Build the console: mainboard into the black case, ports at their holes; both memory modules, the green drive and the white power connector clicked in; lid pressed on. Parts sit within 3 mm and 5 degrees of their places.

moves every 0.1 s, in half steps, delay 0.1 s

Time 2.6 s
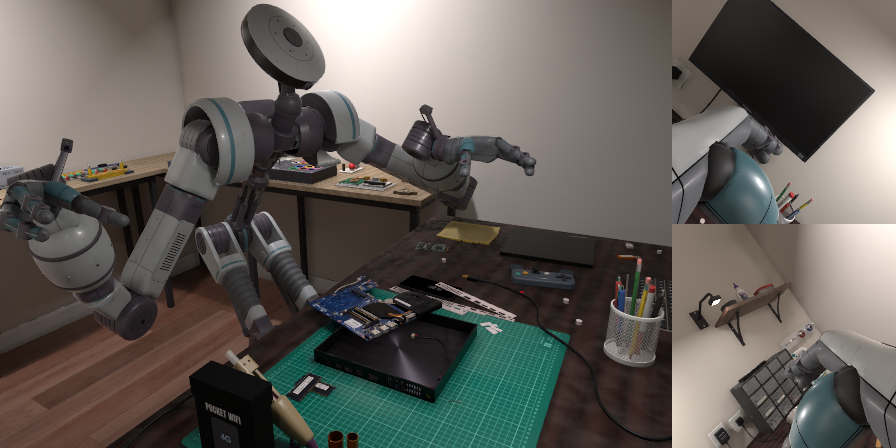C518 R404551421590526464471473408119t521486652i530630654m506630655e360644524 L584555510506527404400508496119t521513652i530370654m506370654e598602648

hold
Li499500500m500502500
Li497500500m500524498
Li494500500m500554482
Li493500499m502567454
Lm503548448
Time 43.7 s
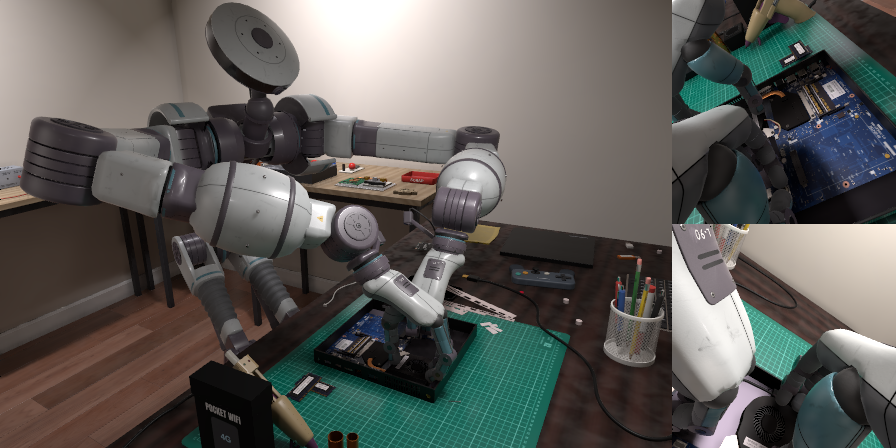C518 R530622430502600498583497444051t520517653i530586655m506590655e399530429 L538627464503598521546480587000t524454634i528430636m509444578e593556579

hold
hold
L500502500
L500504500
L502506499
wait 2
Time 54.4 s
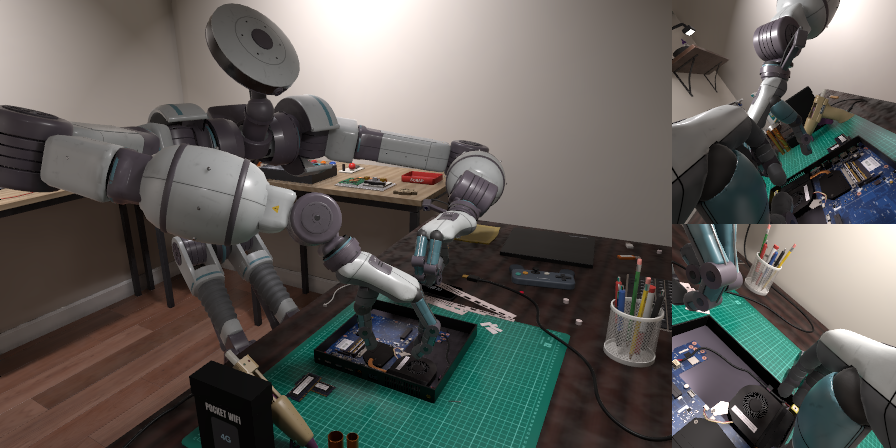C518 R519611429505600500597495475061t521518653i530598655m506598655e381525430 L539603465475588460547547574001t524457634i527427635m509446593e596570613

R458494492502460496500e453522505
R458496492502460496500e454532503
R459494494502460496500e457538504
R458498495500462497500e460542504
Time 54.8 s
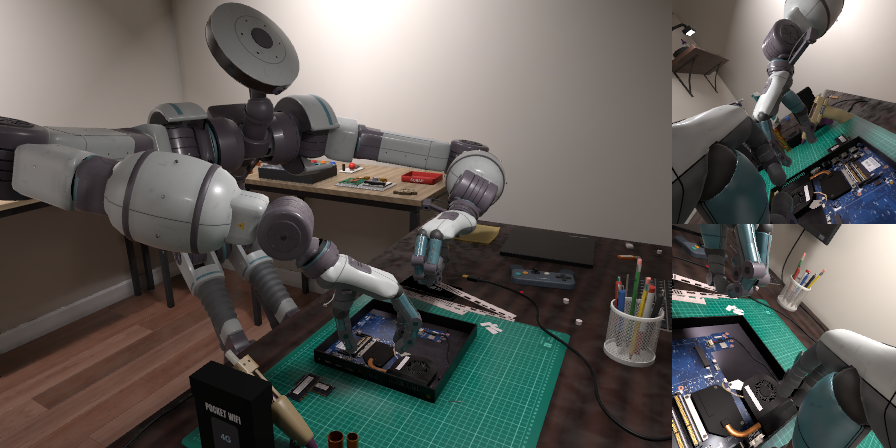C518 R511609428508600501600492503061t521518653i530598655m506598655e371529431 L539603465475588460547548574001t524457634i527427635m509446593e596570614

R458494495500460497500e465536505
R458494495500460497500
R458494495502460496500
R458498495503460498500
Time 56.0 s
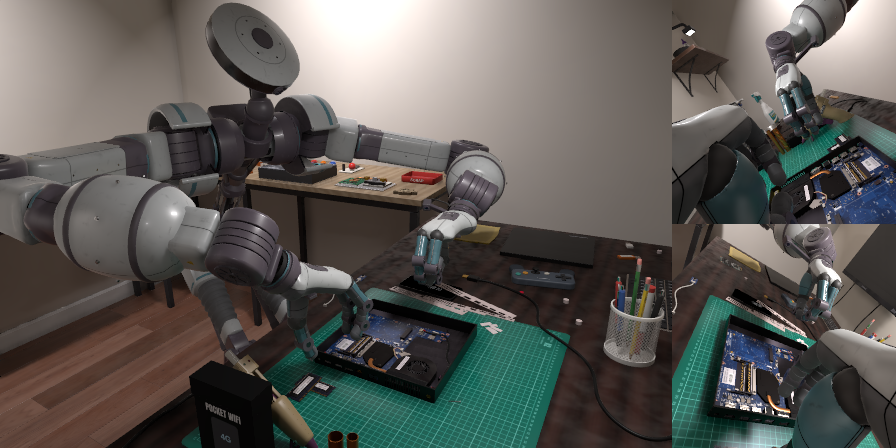C518 R493607427512599508580485558061t521518653i530598655m506598655e361542433 L539603465475588460547547574001t524457634i527427635m509446593e596570614

Rt500493501i498509501m500488496
Rt500482501i495520501m501468476
Rt500473499i493523499m502460454
Rt501476498i494521497m502471449
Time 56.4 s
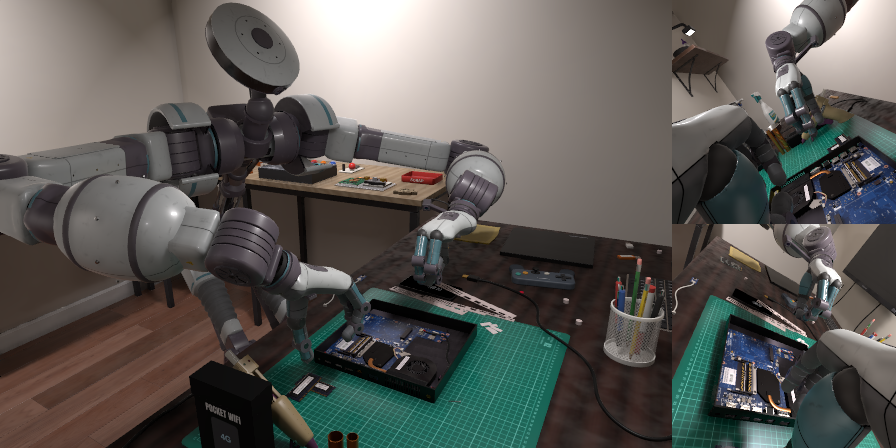C518 R493607427512599508581485558068t521506655i527613656m507574640e361542433 L539603465475588460547547574001t524457634i527427635m509446593e596570614

Rm501490469
Rm501497487
Rm500499493
hold
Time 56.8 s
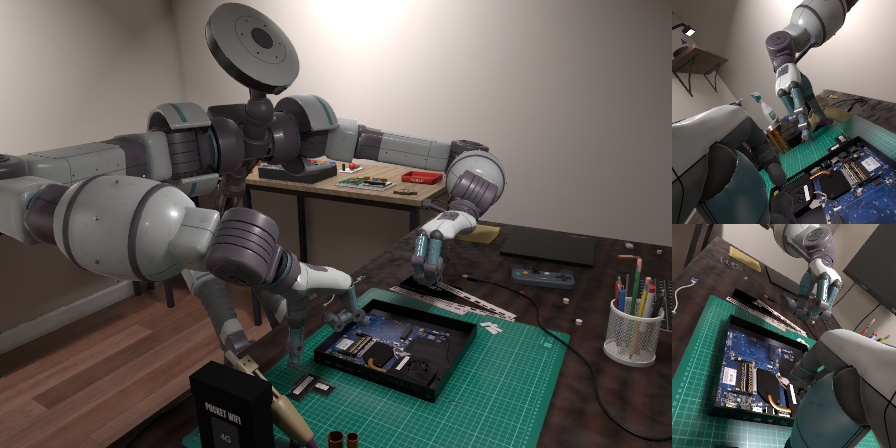C518 R493607427512599508581485557085t522487652i522629653m508555598e361542433 L539603465475588460547547574001t524457634i527427635m509446593e596570614

R494504499498492501500t500507501i500497501m500500496
R482508497497478505500t500511502i500494502
R472512494496468508500t500513501i500491502
R468512492495462509500t499512500i499489501e523496494
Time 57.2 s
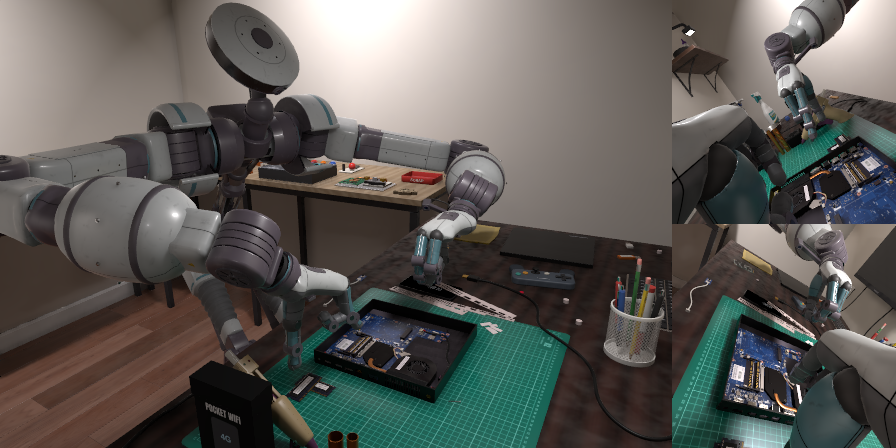C518 R490608426509599508575488565075t522495653i522625654m508554593e362543432 L539603465475588460547547574001t524457634i527427635m509446593e596570614

R467512493495460509500t499510500i499489500
R467512493495460509500t500510500i500491499
R475512494496470508500t500510500i500491500
R486506496t500511500i500490500
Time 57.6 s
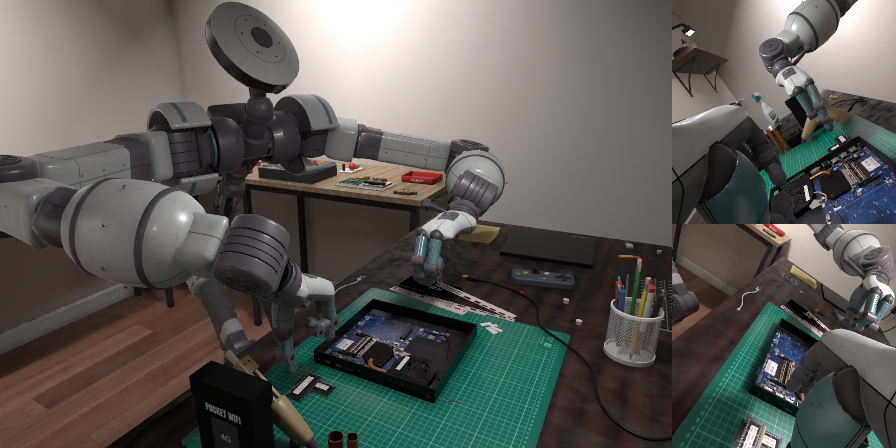C518 R483610425502600506556494583054t521508653i521611655m508554593e367543431 L539603465475588460547547574001t524457634i527427635m509446593e596570614

R496500498500496503500t500503500i500489500
Rt500503500i500496500
R500500500t500502500i500497500
Ri500498500
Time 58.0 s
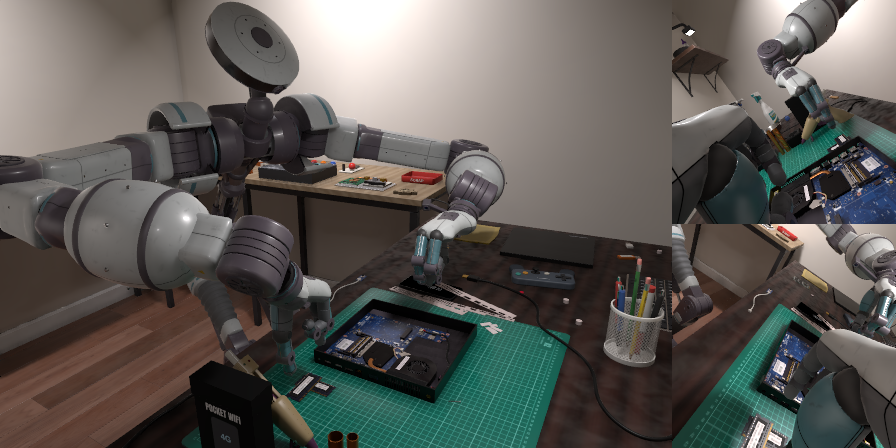C518 R482610424500600506553495585042t521515653i521601655m508554593e368543431 L539603465475588460547547574001t524457634i527427635m509446593e596570614

Rt500508499i501489499m500500499
Rt500500499i500499500m500501500 Li499499500
Rt501508499i501492499m500500499 Lt515493502i498489505m499500507
Rt501519497i502483497m500500496 Lt542475498i496453512m498487538
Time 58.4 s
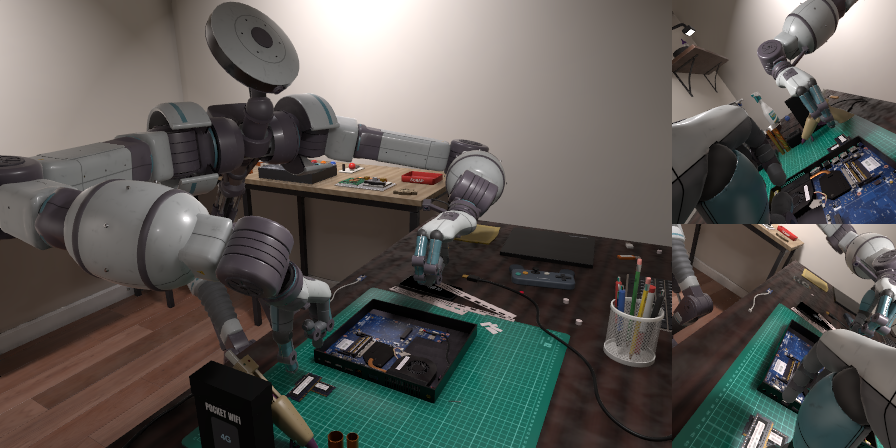C518 R482611424500600506553495585035t521519653i522596655m508555592e368543431 L539603465475588460547547574001t525457634i527426635m509446593e596570614

Rt502532494i504470493 Lt555455485i502422501m496434561
Rt502526494i503476494m500500496 Lt544441469i508420485m498380534
Ri502488496m500500496 Lt512438459i512449479m500381493
Rt500503499i500498500m500500496 Lt492455467i510479486
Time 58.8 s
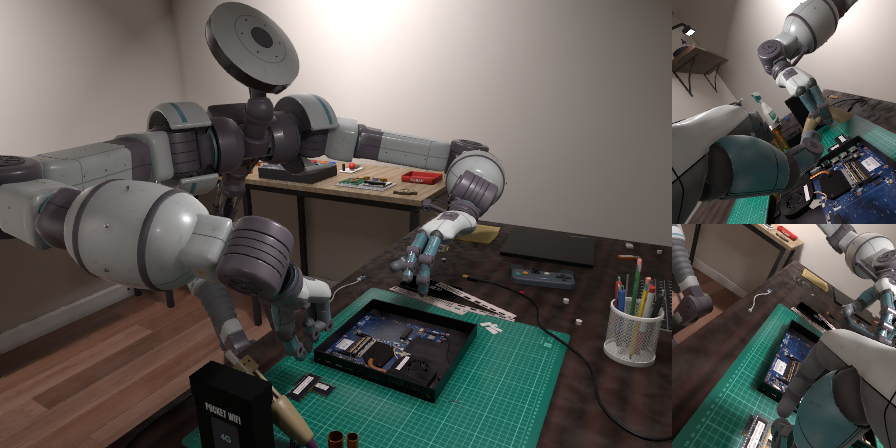C518 R482611424500600506553495585000t523549647i526567648m508554588e368543431 L539603465475588460547547574037t587406615i530341635m505356654e596570614

Rm500500496 Lt487478484i505490491m501486490
Rm500500496 Lt492497499i498507507m500508506
Rm500500496 Lt496516512i489545528m499553524
Rm500500496 Lt489534517i489587533m500606503
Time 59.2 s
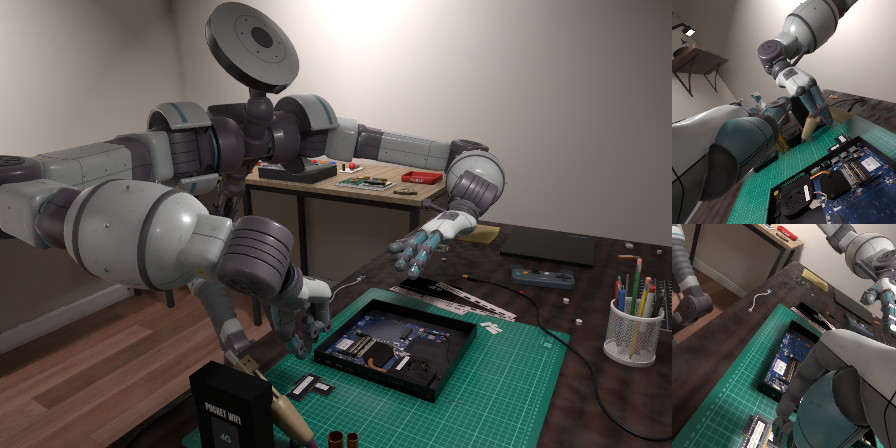C518 R482611424500600506553495585000t523549647i525568649m509555582e368543431 L539603465475588460547547574026t575375593i534333630m506324638e596570614

Rm500501497 Lt475549512i494593518m502612459
Lt460555496i500568501m503572444
Lt468539493i501532495m502523461
Lt481523493
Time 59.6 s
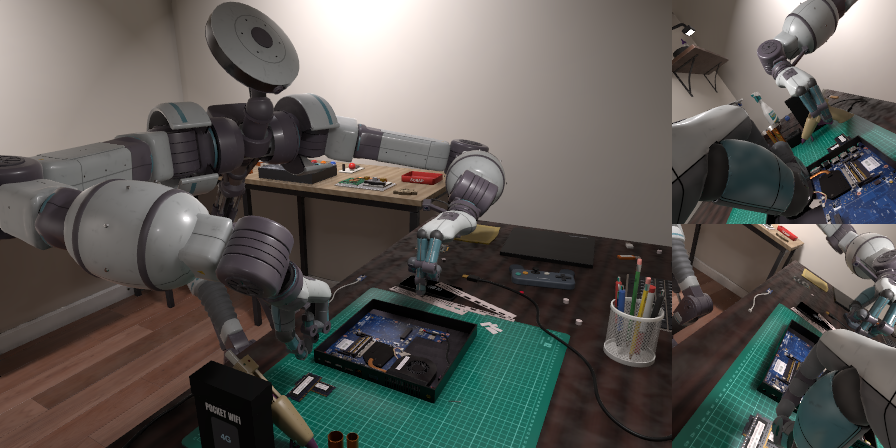C518 R482611424500600506553495585000t523549647i525568649m509556579e368543431 L539603465475588460547547574000t544431606i525434655m508444604e596570614

Lt491505496i501506498m500501493
Lt497502498i501506498m500500494
Rt499483506i497518506m500499514 Lt498501498i500502499
Rt498478506i496521506 Li500501500
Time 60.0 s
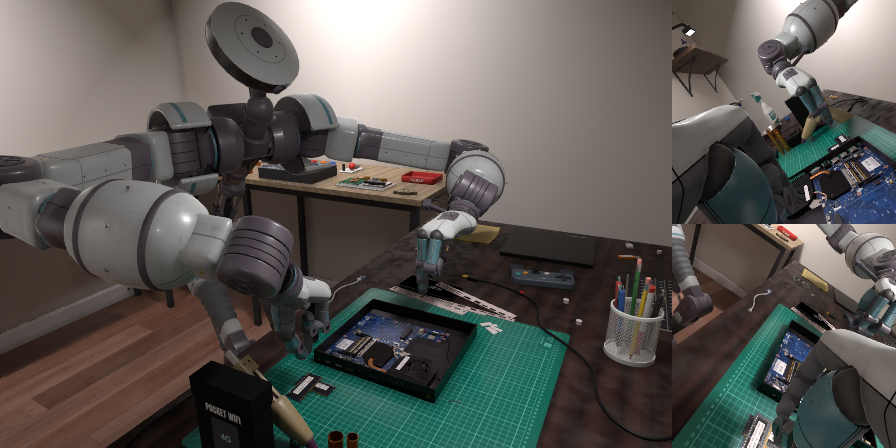C518 R482611424500600506553495585000t523549647i525568649m509555579e368543431 L539603465475588460547547574000t531445601i526441653m508446594e596570614

Rt499477505i497521504
Rt499483501i498514500m500500503
Rt500488500i499511499m500500501 Li500501500
Ri500507500 Li500501500
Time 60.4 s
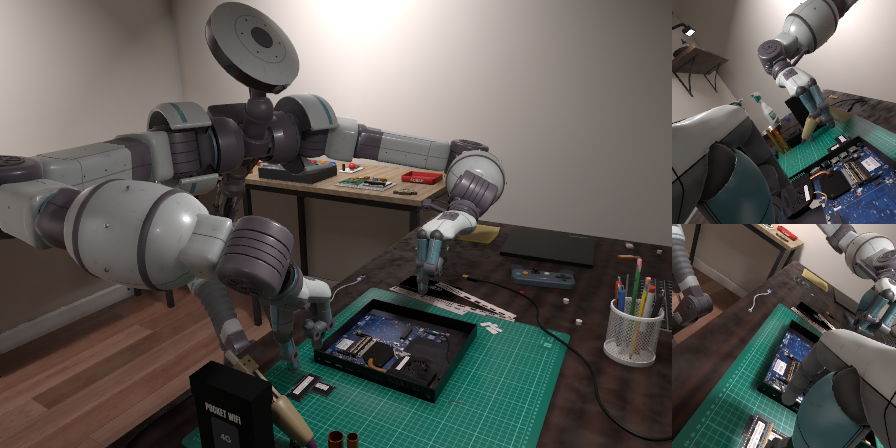C518 R482611424500600506553495585031t521523653i522594655m509554593e368543431 L539603465475588460547547574000t529445600i526440654m508446593e596570614

hold
hold
R494506489 L500520500
R488512482 L499538498
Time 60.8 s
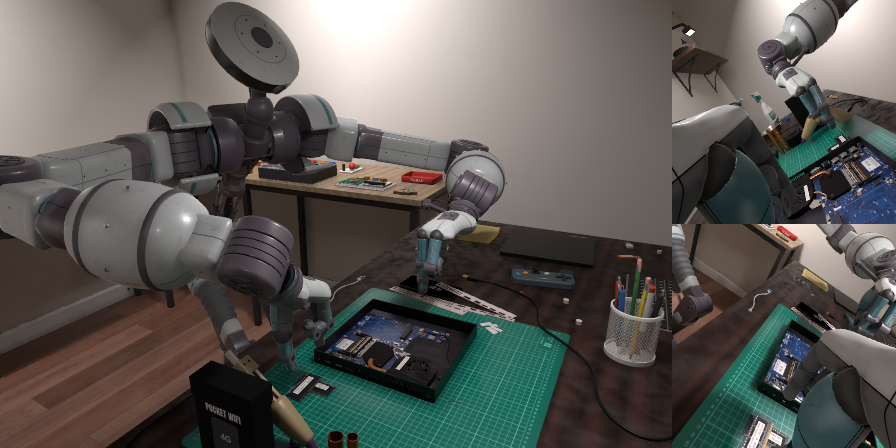C518 R482611424500600506553495585039t521518653i522599655m509554593e368543431 L539603465475588460547547574000t529445600i526441653m508446593e596570614

R483518475 L499550498
R484518474500498500500e500502500 L500546497
R484516474e500500500 L502548499502500499500
R487514477e500502500 L502544499
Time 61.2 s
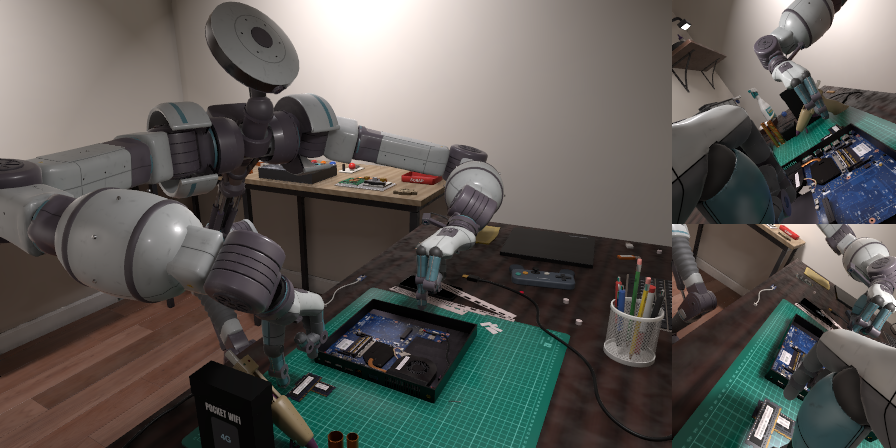C518 R479614419500600506552495585039t521518653i522599655m509554593e368544431 L539612464475588460547547574000t529445600i526441653m508446593e595574613

R489510486 L500530500
hold
L500500500
R500500500
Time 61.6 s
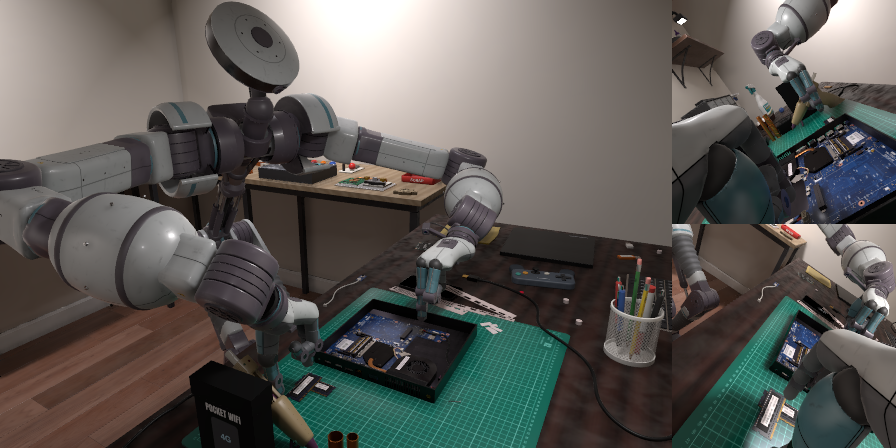C518 R477616417500600506552495585039t521518653i522599655m509554593e367545431 L539617464475588460547547575000t529445600i526441653m508446593e594577613

hold
L500506500
L500514500
L501522502501502502500
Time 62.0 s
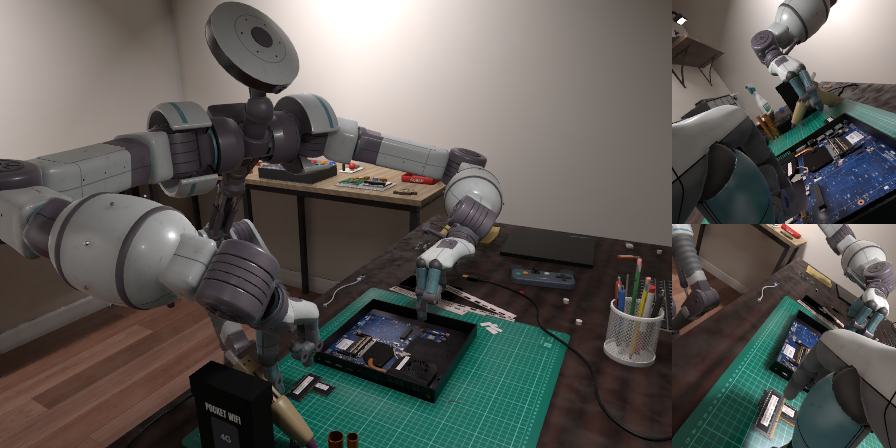C518 R478616417500600506552495585039t521518653i522599655m509554593e367545431 L539618464475588460547547575000t529445600i526441653m508446593e594577613

L503524500
L500518500
L499510498
hold
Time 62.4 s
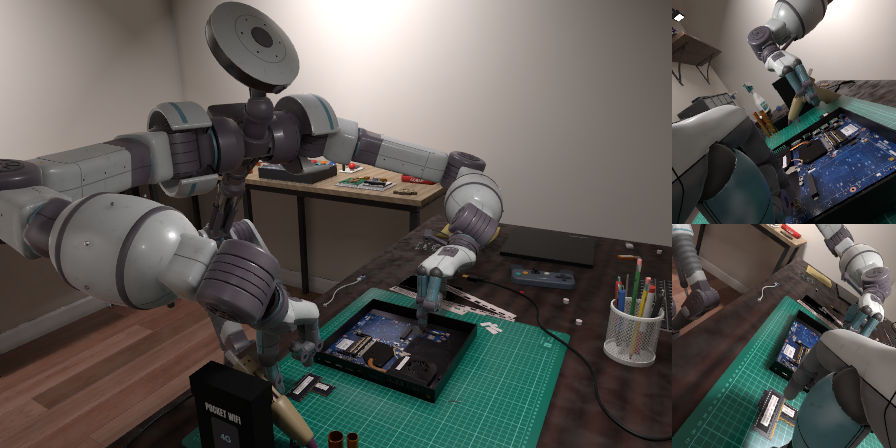C518 R478616417500600506552495585039t521518653i522599655m509554593e367545431 L539622464474588461548547574000t529445600i526441653m508446593e593580613

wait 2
L501502502
L501508502
L500514500
L499516498
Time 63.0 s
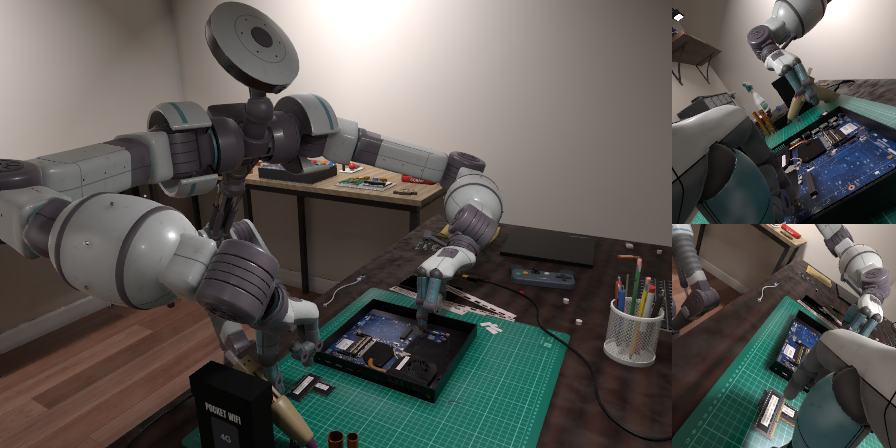C518 R478616417500600506552495585039t521518653i522599655m509554593e367545431 L539623464474588461548547574000t529445600i526441653m508446593e593580613

L500516500
L500518500
L500518500i500501500
L499516498
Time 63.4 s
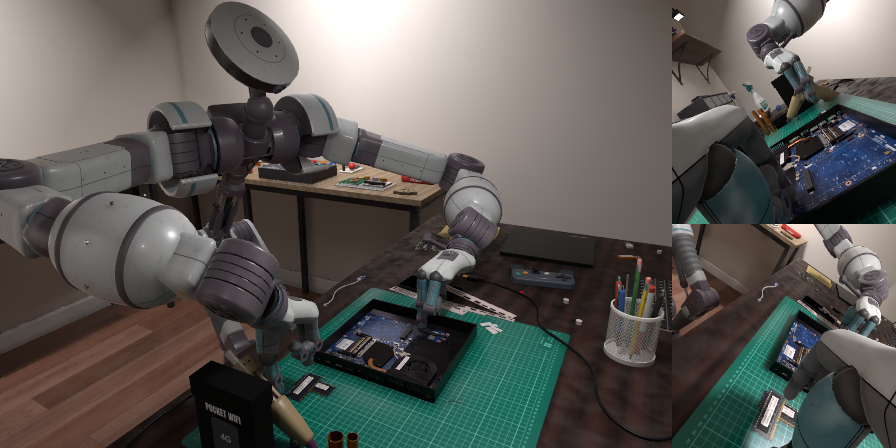C518 R477615417500600506552495585039t521518653i522599655m509554593e367545431 L539624464474588461548547574000t529445600i526440654m508446593e593581613

L500516500
L499518498
hold
L499520498
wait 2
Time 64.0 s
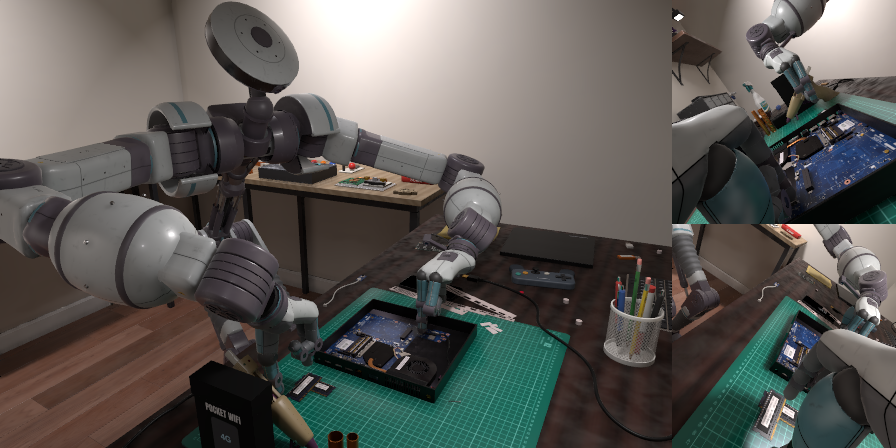C518 R477615417500600506552495585039t521518653i522599655m509554593e367545431 L539624464474588460548547574000t529446600i526440654m508446593e593582613

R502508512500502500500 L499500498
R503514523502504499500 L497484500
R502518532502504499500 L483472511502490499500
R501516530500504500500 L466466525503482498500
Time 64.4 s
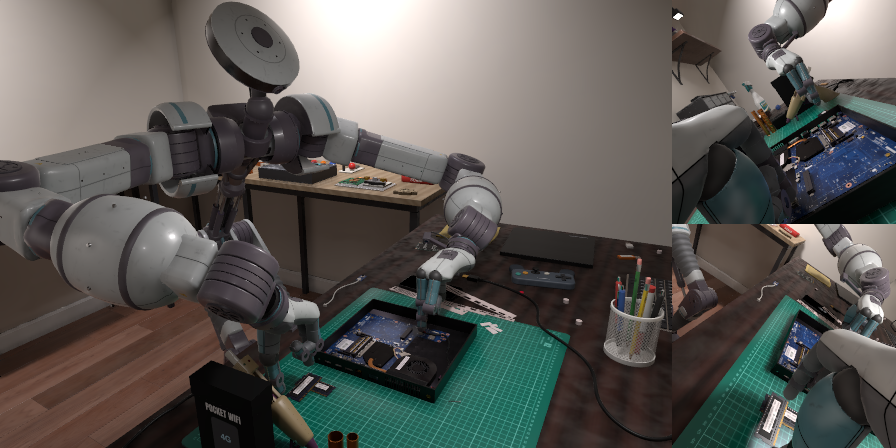C518 R478617420501600506554495584039t521518653i522599655m509554593e366545431 L539623464474588461548547575000t529446600i526440654m508446593e593581613

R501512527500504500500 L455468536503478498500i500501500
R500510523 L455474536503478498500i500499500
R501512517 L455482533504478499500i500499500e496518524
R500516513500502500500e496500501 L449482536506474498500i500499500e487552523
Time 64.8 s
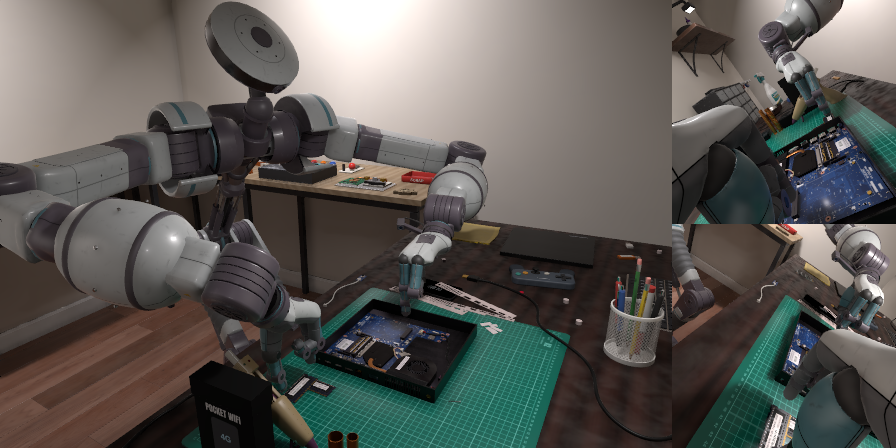C518 R478620425501600506555495583039t521518653i522599655m509554593e364547432 L531617471482590460536544582000t529445600i526441653m508446593e595573618

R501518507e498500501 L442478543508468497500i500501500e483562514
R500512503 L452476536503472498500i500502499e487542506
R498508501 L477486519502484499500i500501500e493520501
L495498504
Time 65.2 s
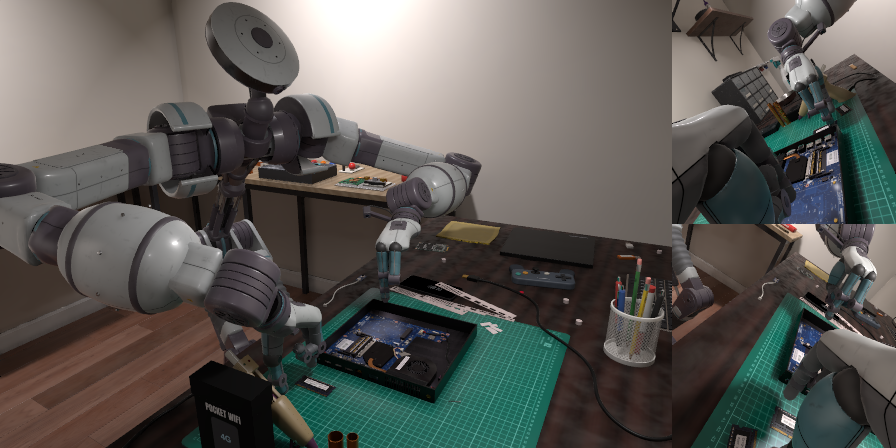C518 R478623427501600506556495583039t521518653i522599655m509554593e364547432 L521613479490591460521541589000t529445600i526442653m508446593e593582621

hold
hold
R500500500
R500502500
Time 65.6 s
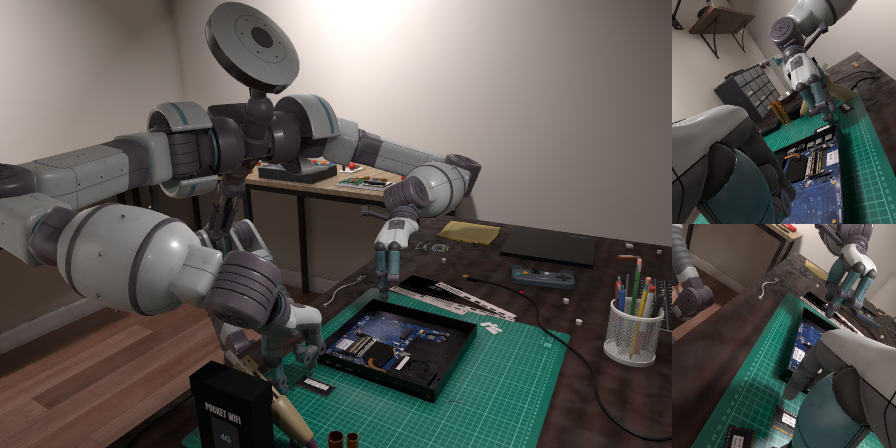C518 R478623427501600506556495583039t521518653i522599655m509554593e364547432 L521613479491591461520540589000t529445600i526440654m508446593e592583621

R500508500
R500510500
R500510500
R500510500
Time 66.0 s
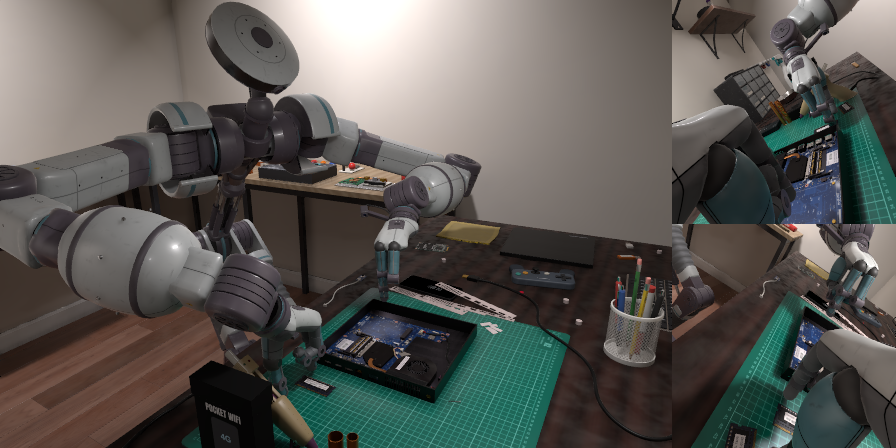C518 R478624427501600506556495583039t521518653i522599655m509554593e364548432 L521613479491592461521540589000t529445600i526440654m508446593e592583621

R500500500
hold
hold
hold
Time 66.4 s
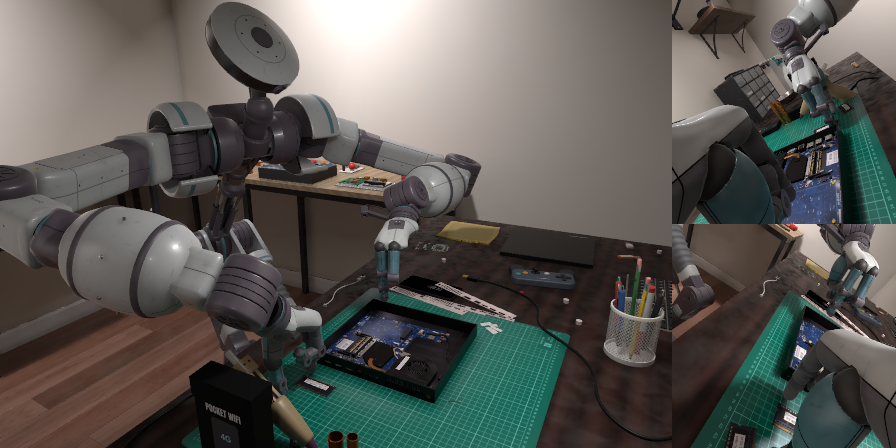C518 R478624427501600506556495583039t521518653i522599655m509554593e364548432 L521613479491592461521540589000t529445600i526440654m508446593e592583621

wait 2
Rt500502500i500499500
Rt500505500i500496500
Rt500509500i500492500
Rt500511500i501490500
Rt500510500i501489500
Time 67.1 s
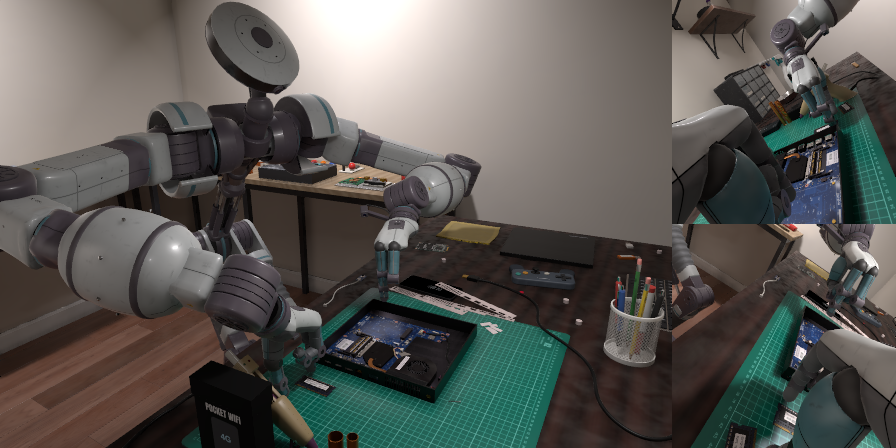C518 R478624427501600506556495583033t521522653i522595655m509554593e364548432 L521613479491592461521540589000t529445600i526440654m508446593e592583621

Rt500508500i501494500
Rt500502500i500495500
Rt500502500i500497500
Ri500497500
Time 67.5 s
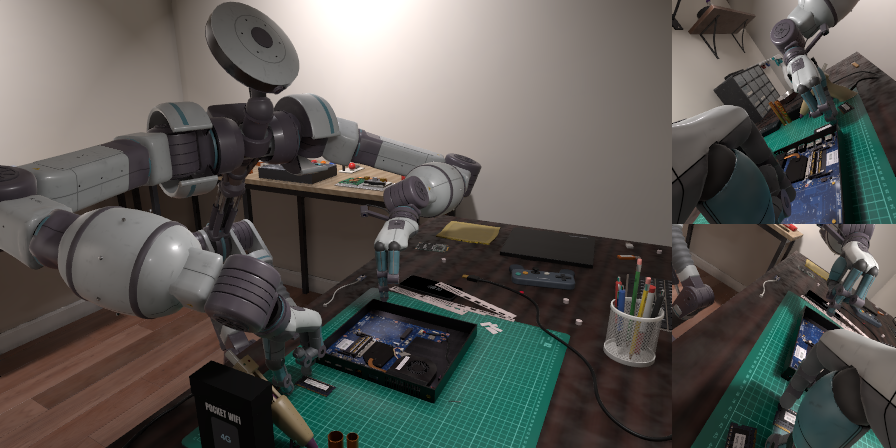C518 R478624427501600506556495583018t521532653i523585655m509554593e364548432 L521613479491592461521540589000t529445600i526440654m508446593e592583621

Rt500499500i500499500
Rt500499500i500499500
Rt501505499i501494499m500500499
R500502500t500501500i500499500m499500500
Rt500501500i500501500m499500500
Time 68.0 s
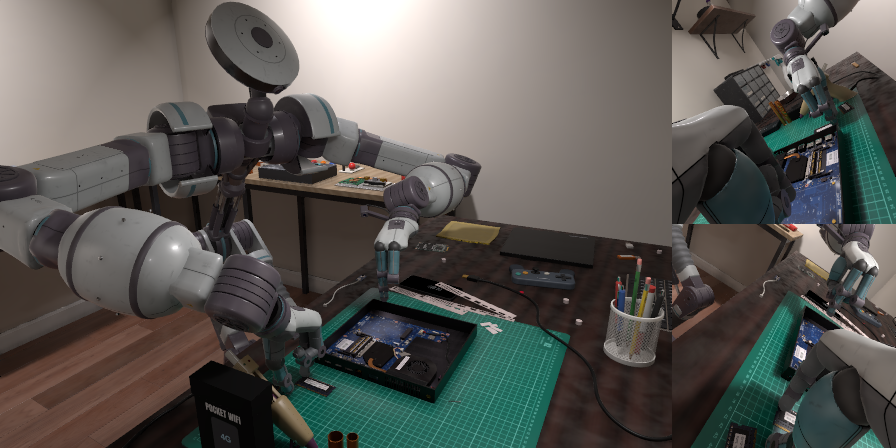C518 R478624427501600506556495583013t522534653i523580655m509554593e364548432 L521613479491592461521540589000t529445600i526440654m508446593e592583621

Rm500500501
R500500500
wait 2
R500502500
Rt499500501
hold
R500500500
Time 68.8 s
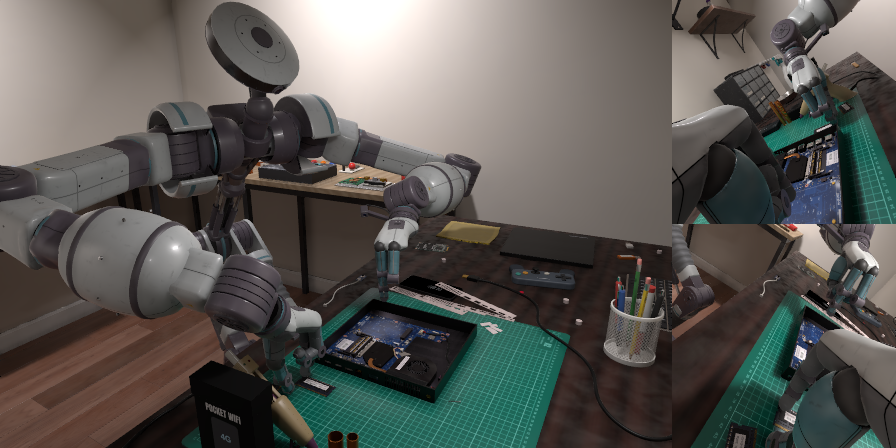C518 R478625427501600506556495583014t522534653i523582655m508554593e364548432 L521613479491591461521540589000t529445600i526440654m508446593e592583621

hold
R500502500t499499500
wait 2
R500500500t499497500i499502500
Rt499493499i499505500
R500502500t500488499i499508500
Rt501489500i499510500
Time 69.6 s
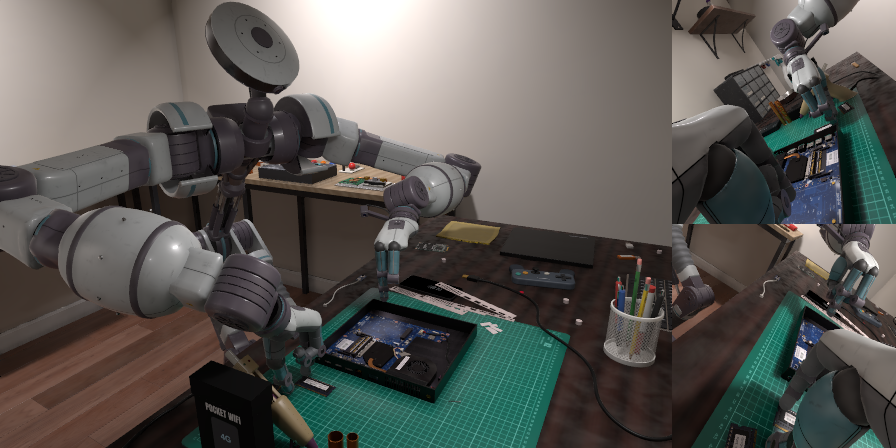C518 R478624427501600506556495583018t521531654i523584655m509554593e364548432 L521613479491592461521540589000t529445600i526440654m508446593e592583621

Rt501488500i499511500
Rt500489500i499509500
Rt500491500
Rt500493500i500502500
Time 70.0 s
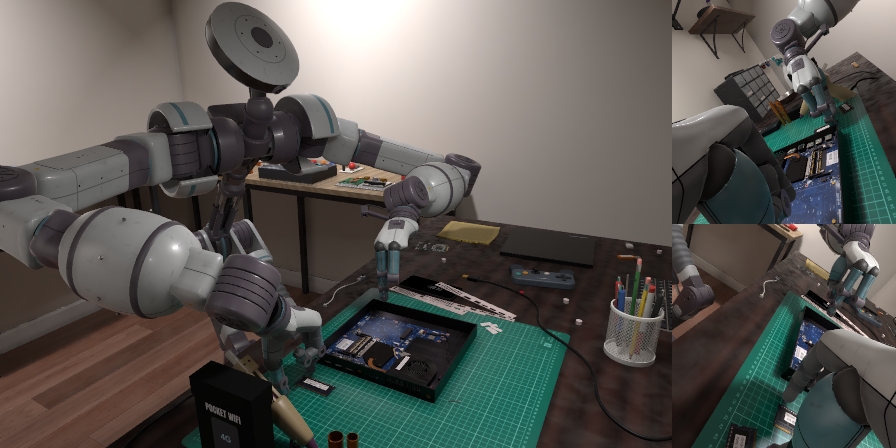C518 R478624427501600506556495583037t521519653i521597655m509554593e364548432 L521613479491591461521540589000t529445600i526440654m508446593e592583621

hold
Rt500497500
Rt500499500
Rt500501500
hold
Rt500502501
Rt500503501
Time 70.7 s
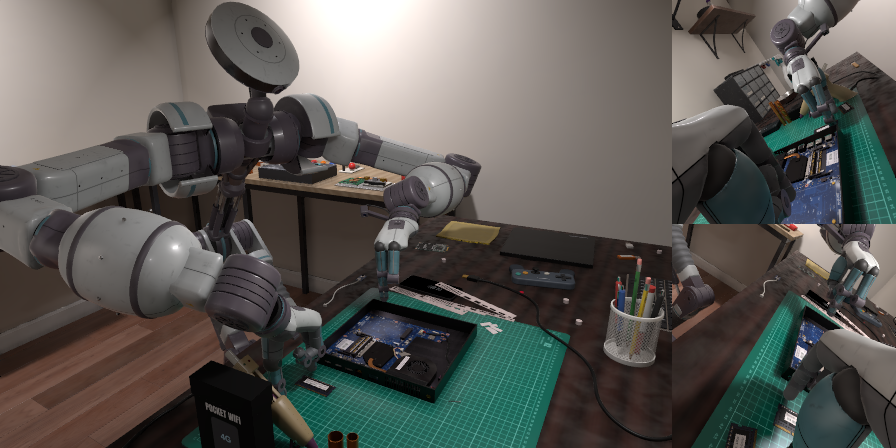C518 R478624427501600506556495583042t521514653i521599655m508554593e364548432 L521613479491592461521540589000t529445600i526440654m508446593e592583621

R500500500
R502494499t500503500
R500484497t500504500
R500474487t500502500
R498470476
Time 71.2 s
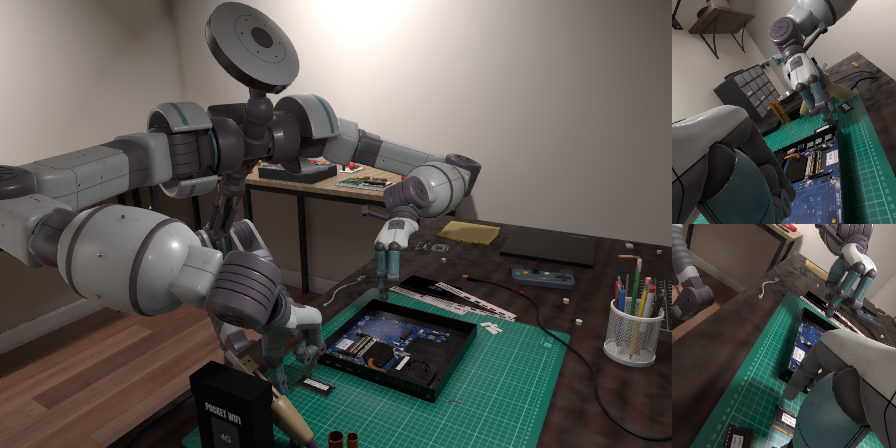C518 R478622426501600506556495583039t521517654i521599655m508554593e364548432 L521613478491592461521540589000t529445600i526440654m508446593e592583621

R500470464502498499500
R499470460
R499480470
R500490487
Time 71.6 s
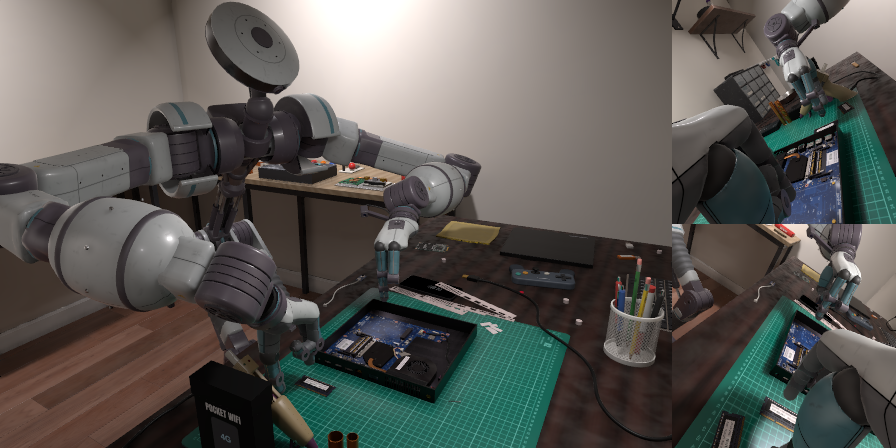C518 R478616419501600507555494583039t521518654i521599655m508554593e365547431 L521613479491592461521540589000t529445600i526440654m508446593e592583621

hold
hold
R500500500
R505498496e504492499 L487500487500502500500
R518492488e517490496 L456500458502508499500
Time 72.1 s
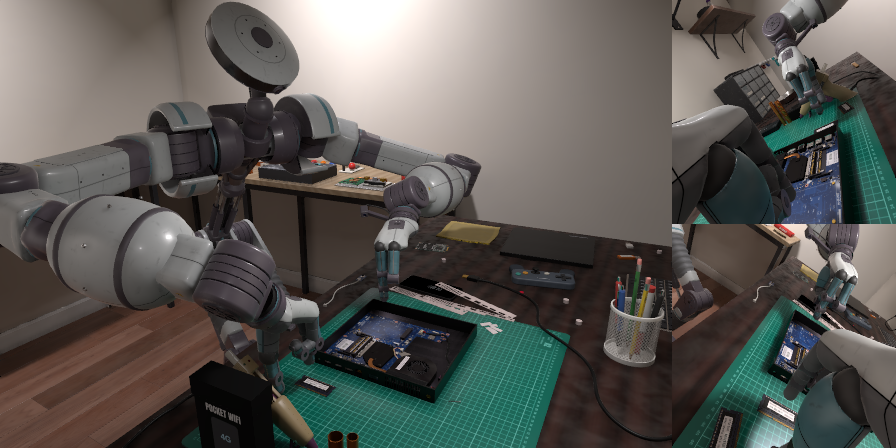C518 R478616419501600507555494583039t521518654i521599655m508554593e365546431 L521613479491592461521540589000t529445600i526440654m508446593e592583621

R532486479e537490491 L428502432502512499500
R538484474 L414502418504514499500
R536486474 L412502419504516499500
R535482477 L411498420502516499500e473512373
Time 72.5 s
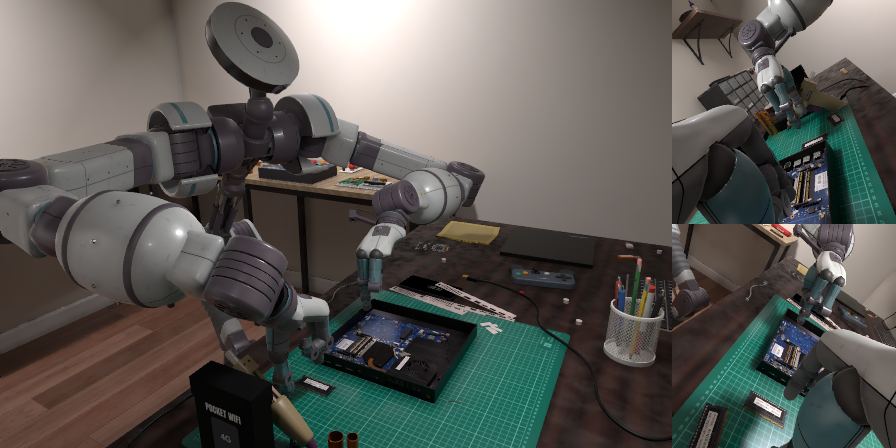C518 R483614415501600507555494583039t521518654i521599655m508554593e371545430 L509613468489592463527539588000t529445600i526440654m508446593e590587603

R537482479 L412498422502514499500e470506378
R537482479 L414500421502514499500e464502381
R532486479 L415500419502514499500e459500384
R518492488 L412502419502516499500
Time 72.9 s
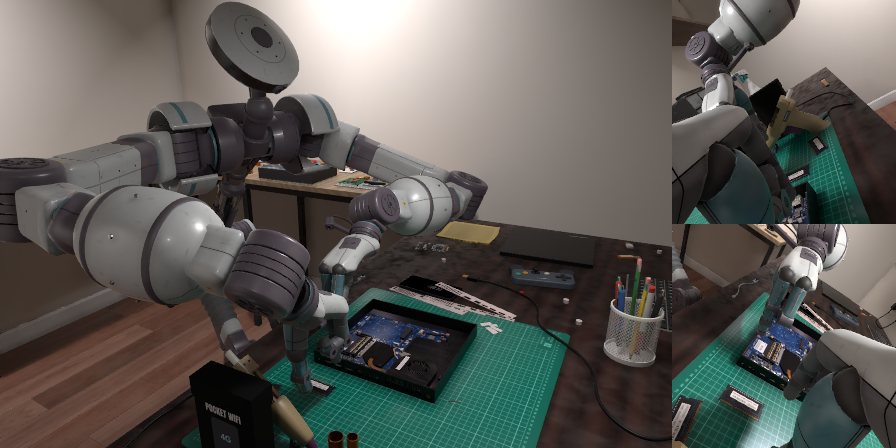C518 R490610411501600507555494583039t521518654i521599655m508554593e380544429 L492613452486593466537536586000t529445600i526440654m508446593e584588578

L414500421503516500500
L418502422502514499500
L428508429502512499500e451492413
L449520443e459500438
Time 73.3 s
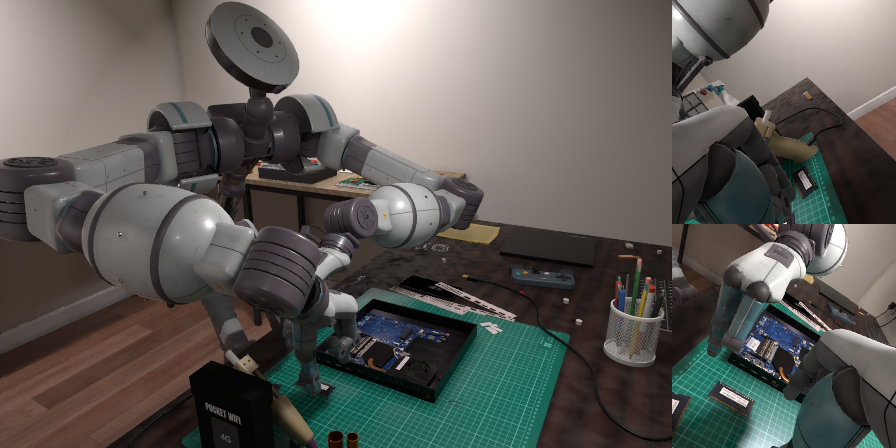C518 R492609409501600507555494583039t521518654i521599655m508554593e383543428 L474614436483594470546534582000t529445600i526440654m508446593e575587555

L473530453e470510462
L486540460
R500500500 L492536468
L495518481
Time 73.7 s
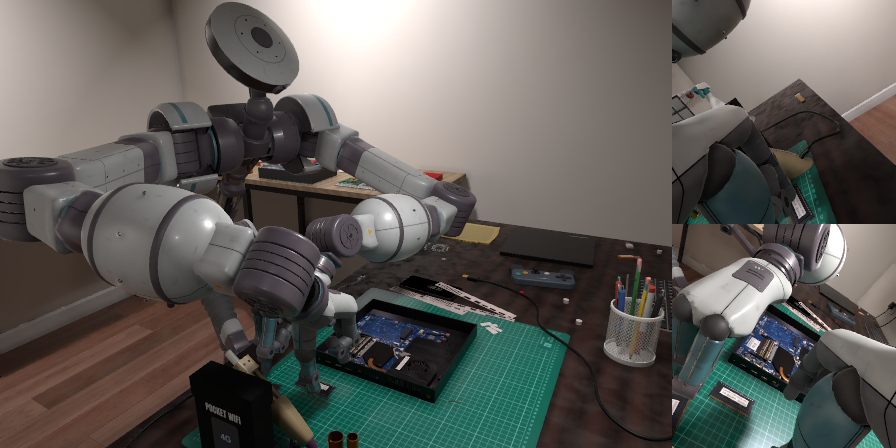C518 R492609409501600506555494583039t521518654i521599655m508554593e382544428 L467619426483594471549533581000t529445600i526440654m508446593e567588545

hold
hold
hold
hold
